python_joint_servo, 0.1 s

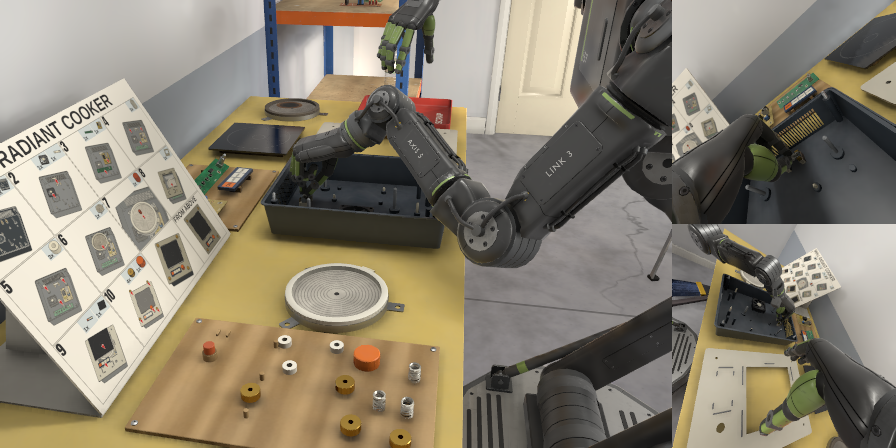R joints 85 88 -79 116 112 -63 -34, 380 -320 201, 1 0 -100, 53 85 1, 96, tips 15 -12 123, 21 106 124, 4 106 125, -13 107 122, -28 104 102. L joints 32 1 -47 93 -13 -78 48, 541 -22 34, 24 -1 -97, -97 1 -24, 0, tips 14 -43 123, 18 -54 126, 6 -44 69, -10 -41 61, -21 -40 55. Torso joints 352. Base. Camera 298 963 506, 17 -87 -47, -98 -19 0
right.servo_j([1.487, 1.538, -1.377, 2.027, 1.956, -1.106, -0.586])
right.gripper.move(0.096)
right.move_thumb(0.015, -0.012, 0.123)
right.move_index(0.021, 0.106, 0.124)
right.move_middle(0.004, 0.106, 0.125)
right.move_ring(-0.013, 0.107, 0.122)
right.move_little(-0.028, 0.104, 0.102)
left.servo_j([0.552, 0.021, -0.820, 1.621, -0.228, -1.369, 0.838])
left.gripper.move(0.000)
left.move_thumb(0.014, -0.043, 0.123)
left.move_index(0.018, -0.054, 0.126)
left.move_middle(0.006, -0.044, 0.069)
left.move_ring(-0.010, -0.041, 0.061)
left.move_little(-0.021, -0.040, 0.055)
torso.move(0.352)
base.move(0.000, 0.000, 0.000)

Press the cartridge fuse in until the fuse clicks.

right.servo_j([1.488, 1.538, -1.376, 2.026, 1.956, -1.107, -0.585])
left.servo_j([0.560, 0.017, -0.815, 1.629, -0.215, -1.397, 0.824])
left.move_thumb(0.016, -0.049, 0.122)
left.move_index(0.018, -0.045, 0.123)
left.move_middle(0.006, -0.044, 0.070)
left.move_ring(-0.010, -0.041, 0.063)
left.move_little(-0.021, -0.040, 0.056)
